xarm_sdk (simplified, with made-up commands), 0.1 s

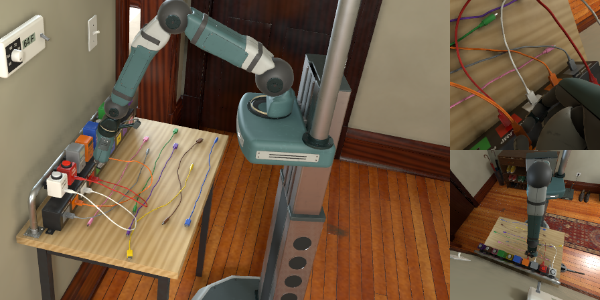R 606 -80 128, 24 -62 -74, 20 78 -59, 1, tips 18 34 107, 19 56 108, 6 45 62. Base. Camera 364 1462 1216, -10 -83 -55, -99 4 11
arm.set_servo_cartesian([605.9, -80.0, 128.0, -141.5, 18.1, 179.8])
arm.set_gripper_position(8)
arm.move_thumb(17.6, 34.4, 106.8)
arm.move_index(18.5, 55.7, 108.4)
arm.move_middle(6.2, 44.9, 62.1)
base.move(0.0, 0.0, 0.0)

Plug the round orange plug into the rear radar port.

arm.set_servo_cartesian([608.2, -77.7, 128.4, -141.6, 17.3, 178.9])
arm.set_gripper_position(0)
arm.move_thumb(17.9, 39.7, 104.6)
arm.move_index(19.6, 49.8, 105.4)
arm.move_middle(6.2, 45.0, 62.0)
